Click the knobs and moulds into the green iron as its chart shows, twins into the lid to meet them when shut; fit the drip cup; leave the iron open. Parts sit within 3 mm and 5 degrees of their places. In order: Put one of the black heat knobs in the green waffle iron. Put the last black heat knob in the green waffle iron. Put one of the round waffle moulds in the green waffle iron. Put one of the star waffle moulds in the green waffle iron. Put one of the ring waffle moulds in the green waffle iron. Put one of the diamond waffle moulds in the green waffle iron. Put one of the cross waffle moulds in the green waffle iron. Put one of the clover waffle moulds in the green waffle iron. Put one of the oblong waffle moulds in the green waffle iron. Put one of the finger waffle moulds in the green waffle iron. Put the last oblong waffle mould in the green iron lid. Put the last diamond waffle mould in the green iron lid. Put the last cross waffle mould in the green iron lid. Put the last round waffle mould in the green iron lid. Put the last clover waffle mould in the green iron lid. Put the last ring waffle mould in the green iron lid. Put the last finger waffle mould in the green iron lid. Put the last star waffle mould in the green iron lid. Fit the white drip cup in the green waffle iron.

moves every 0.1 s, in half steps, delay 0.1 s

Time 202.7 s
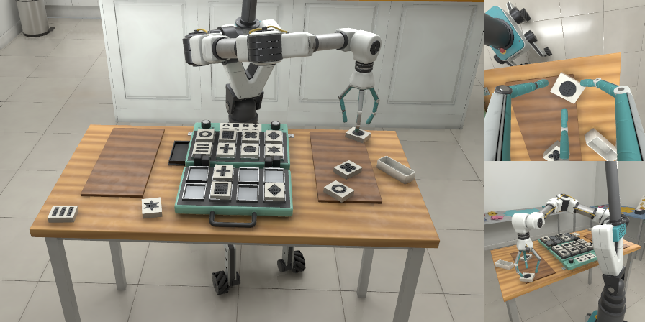C532 R602728677500600500577500436077t500455700i539523699m462522699e517644642

R498552504t500505499i494496499m506496499e508524497
R500546503t500502500i499499500m501499500
R501530504
R500514503
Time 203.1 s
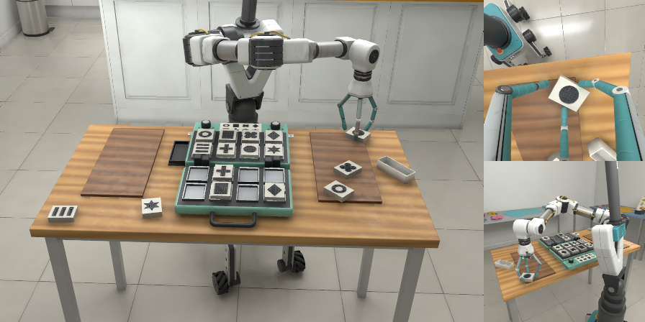C532 R601737678500600500577500436070t500458699i536520699m464520699e518647641

hold
Rt500503500i497499500m502499500
Rt500509500i492496500m507496500
Rt500502500i497498500m503498500
Rt500507498i491494498m510495498
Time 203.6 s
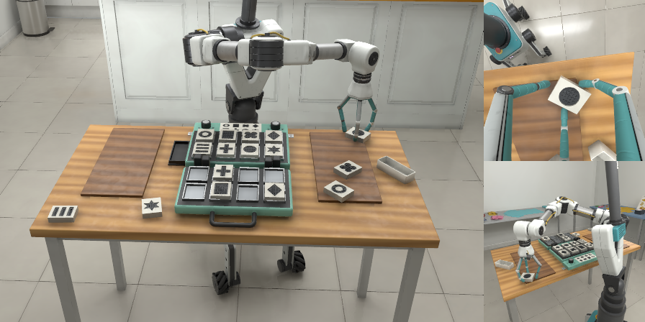C532 R601738678500600500577500436066t500461700i534520700m465520699e519648641

Rt500511497i484491496m516491496
Rt500515496i479489495m521489495
hold
Rt500510498
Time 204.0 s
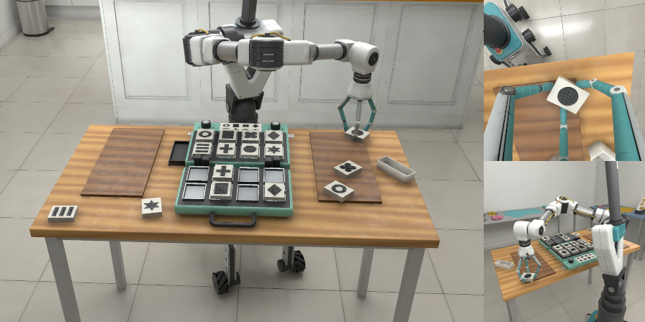C532 R601738678500600500577500436056t500468698i532516699m468516698e519648641

Ri480491495
Rm520491495
Ri479491495
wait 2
R498482501500498500500
R497462500500494500500i479492495m521492495
R491440494500482500500
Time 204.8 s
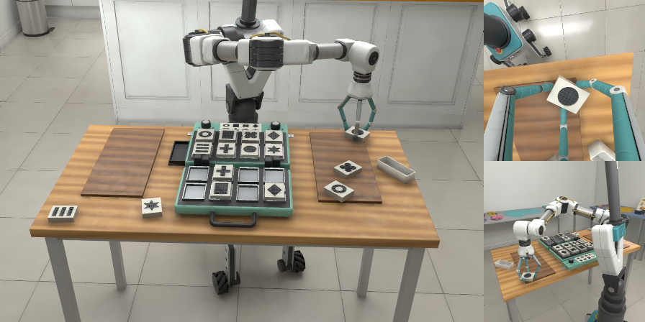C532 R601737678500600500577500437055t500469698i532516699m468516698e519648641

R479428486498470501500
R465428474500460500500
R451434462500456500500e445480471
R441448452500456500500e432486464
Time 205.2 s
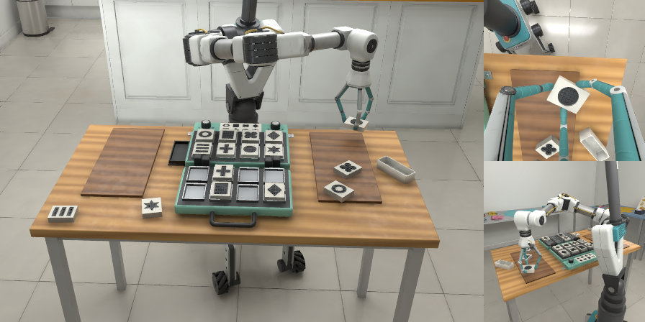C532 R597725674500600500588500453055t500469698i532516699m468516698e514644639

R434460447498456501500e425492462
R429474443498456501500e424504460
R428484442500454503500e424506463
R428490442500454503500t500508499m522493495
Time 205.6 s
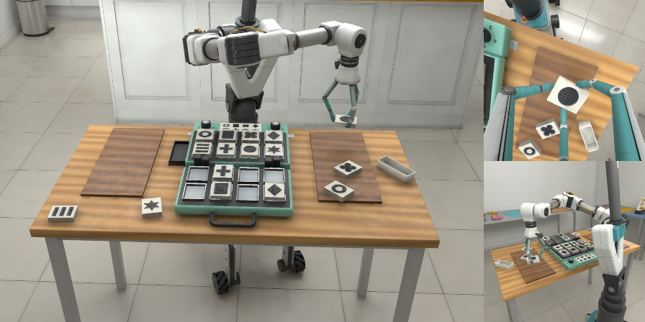C532 R585719664500600500598499479055t500469698i532516699m468516698e501642633

R428494442500454500500
R428496442500456500500
R428498442498456501500
R428498442498456501500
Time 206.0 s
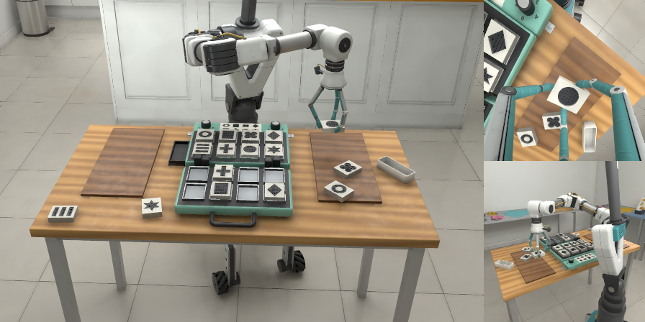C532 R572718653501600500600499507055t500469698i532516699m469517699e486645626

R431496442498454501500
R428498442500454503500e418518485
R429498441500456503500i478493495e419514489
R428496442498456501500
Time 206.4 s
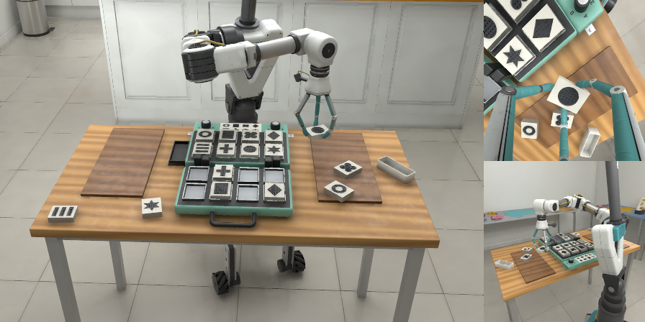C532 R558718642500600500594500535055t500469698i532516699m469517699e471648622

R428496442498456501500
R428496442500454500500
R431498442500454500500
R431498442498454501500
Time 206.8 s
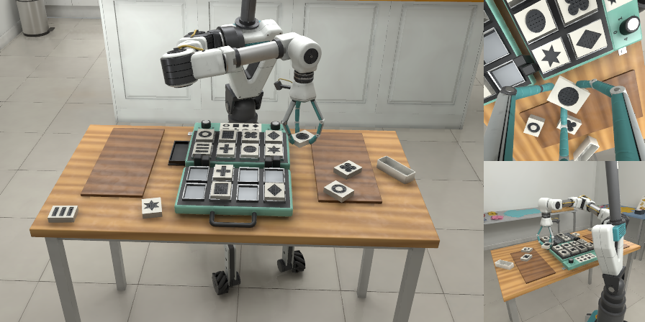C532 R545718631501600500580499560055t500469698i532516699m469517699e456652621

R429496443498456501500e428518508
R428496442500456503500e432518509
R428496442500454503500e431516512
R428498442498454501500e433518514
